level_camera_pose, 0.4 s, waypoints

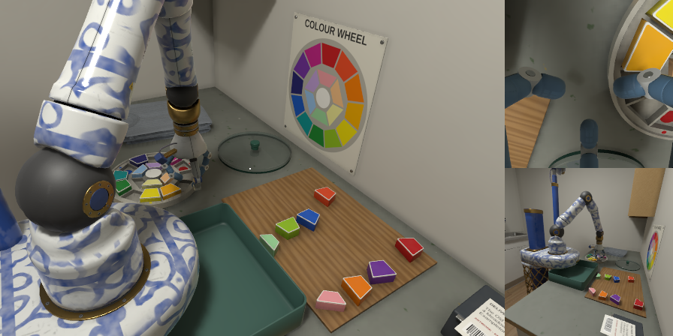R -144 540 729, 2 100 0, -41 1 91, 47, tips 0 -31 132, 27 16 133, -27 16 133. Base. Camera 614, 2 56 83, 100 -3 0
R464635432502600500459501591047t500500500i500500500m500500500 B500500500

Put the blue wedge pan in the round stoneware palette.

R493632425501600500500500600047
